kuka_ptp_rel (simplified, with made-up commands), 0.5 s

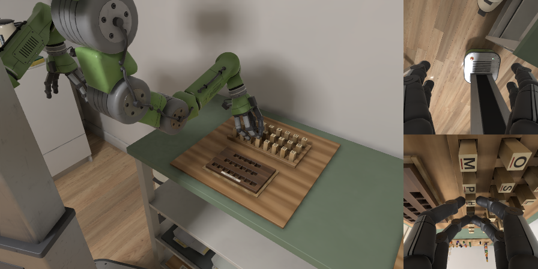R joints 23 6 33 63 106 126 132, 450 -487 62, -20 -44 -87, 91 -42 0, 16, tips 18 -15 147, 18 16 147, -18 7 147, -18 -7 147. L joints -10 -57 96 78 107 162 -153, 359 148 192, 0 0 -100, 0 -100 0, 126, tips 18 74 147, 18 -74 147, -18 -74 147, -18 74 147. Torso joints 787. Base. Camera -405 -518 665, 79 21 -58, 24 -97 -2

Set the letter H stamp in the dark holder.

R: PTP_REL {A1 0.04, A2 -0.04, A3 0.16, A4 0.03, A5 -0.12, A6 0.17, A7 -0.22}
R: GRIP(0.0)
R: SET_thumb({thumb_x 0.0, thumb_y 8.0, thumb_z -1.9})
R: SET_index({index_x 0.0, index_y -10.7, index_z -3.2})
R: SET_middle({middle_x 0.0, middle_y -5.6, middle_z -3.5})
R: SET_ring({ring_x 0.0, ring_y 5.6, ring_z -3.5})
